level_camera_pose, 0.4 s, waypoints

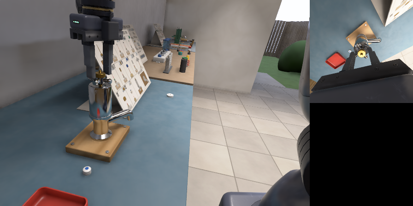R -120 130 437, 0 100 0, 52 0 85, 41. Camera 1194, 4 42 91, 99 -11 0
R470532359500600500552500585041

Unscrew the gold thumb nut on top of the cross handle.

R470532359500600500552500585001
